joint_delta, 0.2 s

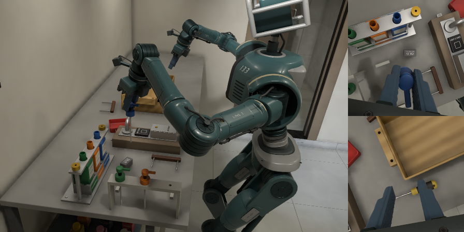R joints 81 75 -59 125 -99 98 58, 417 -334 275, 37 -8 -93, -21 -98 0, 35. L joints 87 49 -62 103 -93 96 20, 502 205 301, 30 -19 -93, -54 -84 0, 19. Torso joints 393. Base. Camera 280 1075 748, 7 -88 -47, -99 -11 6

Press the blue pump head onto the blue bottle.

L531420483378459507500482 B500500500
